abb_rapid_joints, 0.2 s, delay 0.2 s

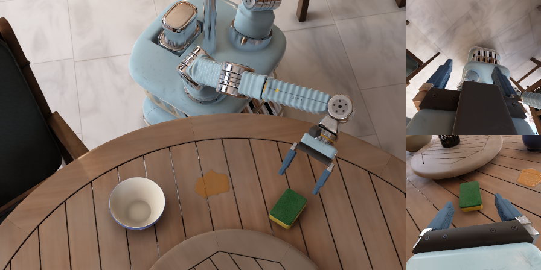R joints 12 34 30 57 -99 103 -91, 586 -480 64, 0 -88 -47, -100 1 0, 94. L joints -34 13 -13 58 -18 115 15, 425 203 129, 0 0 -100, 0 -100 0, 94. Torso joints 170. Camera 844 -1316 1686, -29 43 -86, 82 57 0
T_ROB_R: MoveAbsJ [12.4,33.7,30.4,57.0,-98.8,103.2,-90.8], vmax, fine, tool0;
T_ROB_R: g_MoveTo 94.0;
T_ROB_L: MoveAbsJ [-34.0,13.1,-12.6,58.2,-17.6,115.4,14.8], vmax, fine, tool0;
T_ROB_L: g_MoveTo 94.0;
Set_torso [170.4];

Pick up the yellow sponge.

T_ROB_R: MoveAbsJ [12.3,34.2,30.2,56.8,-99.2,102.1,-91.5], vmax, fine, tool0;
T_ROB_L: MoveAbsJ [-34.0,13.0,-12.6,58.4,-17.5,115.4,14.9], vmax, fine, tool0;
